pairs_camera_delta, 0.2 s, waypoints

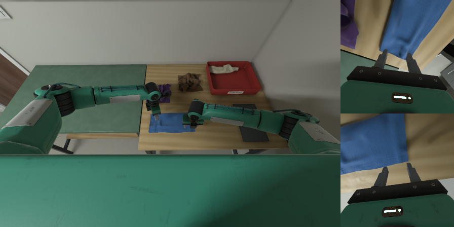R 122 76 813, 0 44 90, 100 0 0, 52. L -90 8 834, 0 55 83, 29 80 -53, 52. Base. Head 0 60. Camera 815, 0 -50 -87

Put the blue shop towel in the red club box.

R: position x=-11 y=-1 z=-1 rotation rx=-0.6 ry=+0.0 rz=+0.0 grip=+8 | L: position x=+12 y=-15 z=+5 rotation rx=-0.5 ry=+9.2 rz=+13.1 grip=+7 | base forward=-1 left=+1 turn_left=+0.0 | head pan=+0.1 tilt=+0.0
